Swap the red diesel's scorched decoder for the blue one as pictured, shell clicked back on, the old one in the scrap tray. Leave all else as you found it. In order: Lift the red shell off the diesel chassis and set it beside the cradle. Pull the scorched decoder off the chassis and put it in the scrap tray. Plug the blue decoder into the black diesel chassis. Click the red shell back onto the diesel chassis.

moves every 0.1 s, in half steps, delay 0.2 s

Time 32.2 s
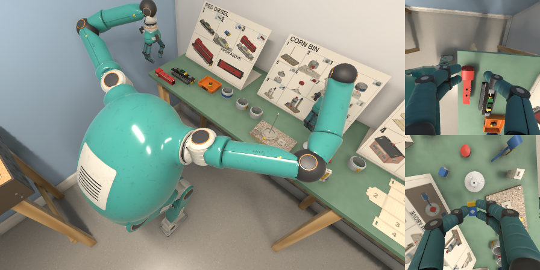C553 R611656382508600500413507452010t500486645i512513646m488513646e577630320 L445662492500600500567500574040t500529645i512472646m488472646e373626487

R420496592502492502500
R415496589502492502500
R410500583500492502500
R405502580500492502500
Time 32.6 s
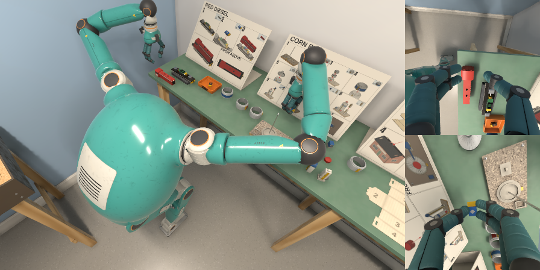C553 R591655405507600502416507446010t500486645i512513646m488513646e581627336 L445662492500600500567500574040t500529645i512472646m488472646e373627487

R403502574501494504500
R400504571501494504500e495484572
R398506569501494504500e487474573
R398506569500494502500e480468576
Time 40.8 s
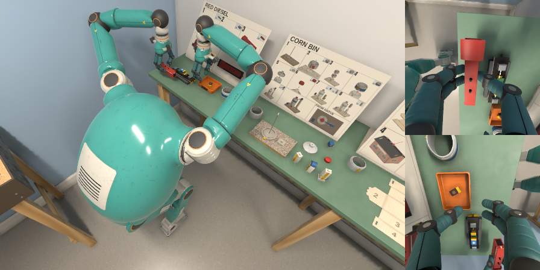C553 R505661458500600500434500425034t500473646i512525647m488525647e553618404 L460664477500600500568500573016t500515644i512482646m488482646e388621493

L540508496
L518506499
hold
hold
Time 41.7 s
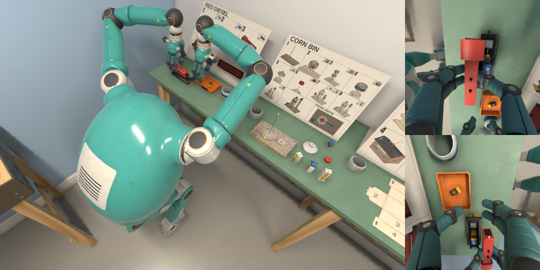C553 R505661458500600500434500425034t500473646i512525647m488525647e554618404 L474663476500600500567500574016t500515644i512482646m488482646e402618495

L522504525497498505500
L513504516
L505508507
L502516502
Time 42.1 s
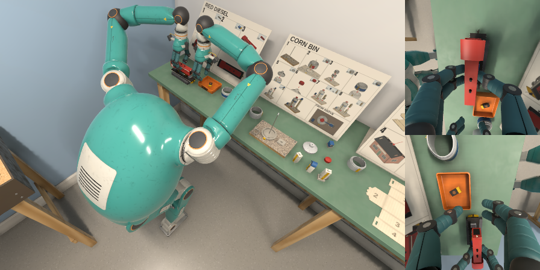C553 R505661458500600500434500425034t500473646i512525647m488525647e554618404 L479664481496600497566505575016t500515644i512482646m488482646e408619496

L502524500
L500526500
L500524500
L500518500
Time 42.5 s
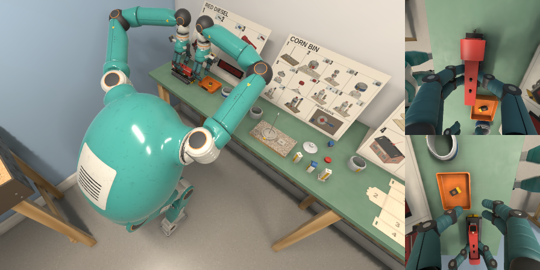C553 R505661458500600500434500425034t500473646i512525647m488525647e554618404 L480667482496600497566505575016t500515644i512482646m488482646e409620497

L500514500
L500514500
L500516500
L500520500e498500500
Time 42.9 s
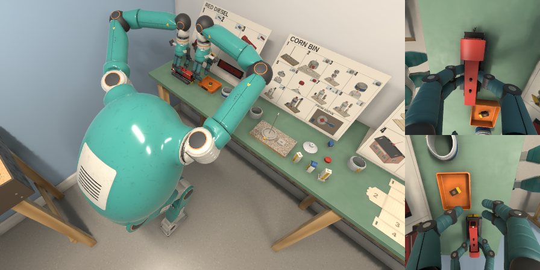C553 R505661458500600500434500425034t500473646i512525647m488525647e554618404 L480672482496600497566505575016t500515644i512482646m488482646e408622498

L500524500
Lt500474486i500522491m500522491
hold
L498512502
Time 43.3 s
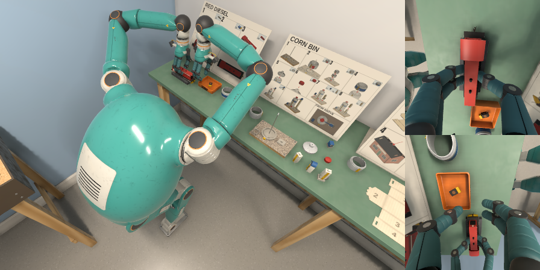C553 R505661458500600500434500425034t500473646i512525647m488525647e554618404 L480673482497600497566504575015t500514644i512482646m488482646e408621497

L498502502
R500500502 L498496500
L498492500
L500490500
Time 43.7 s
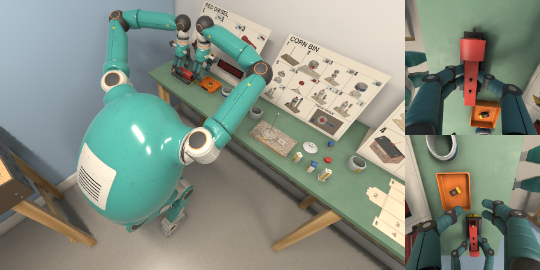C553 R505661458500600500434500425034t500473646i512525647m488525647e554618404 L480672482496600497566505575016t500514644i512482646m488482646e408621497

hold
hold
hold
Rt500492500i500508500m500508500 L500504500t500486494i500512496m500512496
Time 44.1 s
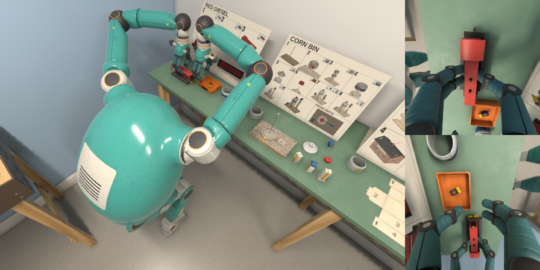C553 R505661458500600500434500425034t500473646i512525647m488525647e553618404 L480671482496600497566505575016t500514644i512482646m488482646e408621497

Rt500487500i500513500m500513500 L500508500t500501500i500501500m500501500
L500506500t500501500i500499500m500499500
R500498500 L500498500t500502500i500497500m500497500
R495488495502500500500 L500476500t500503500i500496500m500496500
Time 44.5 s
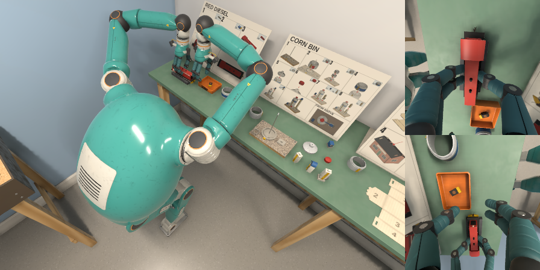C553 R505661458500600500434500425051t500465646i512533647m488533647e553618404 L480672482496600497566505575018t500516645i512481646m488481646e408621497

R492476491504500497500 L496448501t500509500i500492500m500492500
R490472487505500495500 L482432499502500498500t500518500i500485500m500484500
R490472489505500495500 L463430498505500495500t500518501i500485500
R490472489504500497500 L439436500509502492500t500513501m500490500
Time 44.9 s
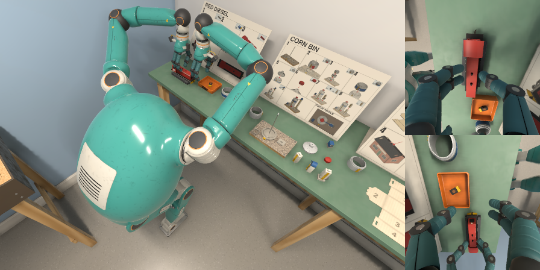C553 R504657457502600502434503425059t500461646i512538647m488537647e553615403 L478663482497600497566504575036t500526645i512473647m488472647e407618496

R490472489504500497500 L425446500511502490500m500495500
R488470490503500495500 L429458497509500491500t500503500
R490474489503500495500 L443468497507500493500
R495484493 L469484499
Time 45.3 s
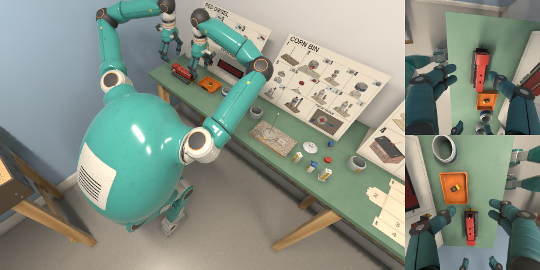C553 R502650455505600505434507425059t500461646i512538647m488537647e551611401 L464650482504600505566494575059t500538646i512462647m488463646e392618493

L490496502
L500500502
hold
hold
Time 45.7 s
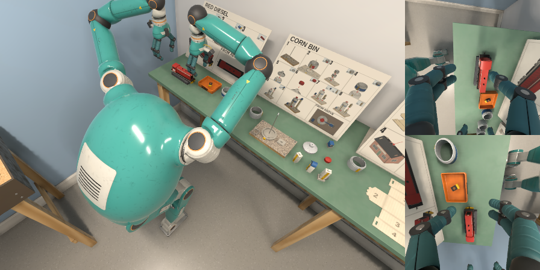C553 R501648454506600506434509425059t500461646i512538647m488537647e550609401 L460648482506600506566492575060t500539646i512462646m488462646e388618491

hold
hold
hold
hold
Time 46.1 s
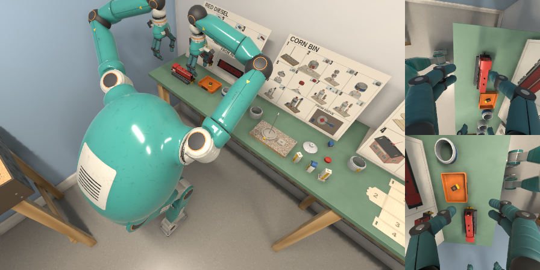C553 R501648454506600506434508425059t500461646i512538647m488537647e550609401 L460648482505600506566492575060t500539646i512462646m488462646e388618491

hold
hold
hold
hold
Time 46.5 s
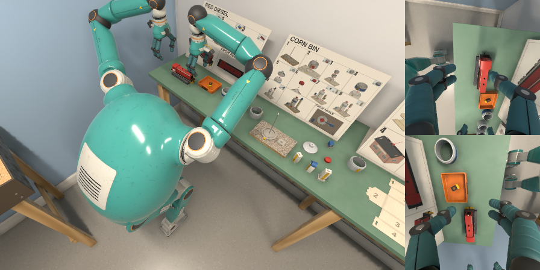C553 R501648454506600506434508425059t500461646i512538647m488537647e550609401 L460648482505600506566492575060t500539646i512462646m488462646e388618491

done
